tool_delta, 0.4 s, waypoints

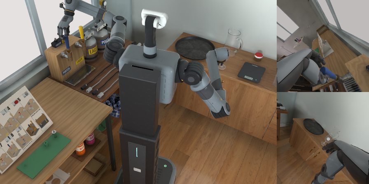R 508 1184 1491, 0 100 0, 32 0 95, 96, tips 17 -13 122, 29 106 123, 6 107 125, -18 107 121. L -487 997 1610, -1 100 -1, 42 1 91, 35, tips 16 -21 123, 26 -72 125, 6 -73 124, -13 -40 66. Base. Camera 1395, 0 68 73, 100 1 0

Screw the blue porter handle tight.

R499500500 L499500500499499500495t500496500i500503500m500504500r500500500 B500500500
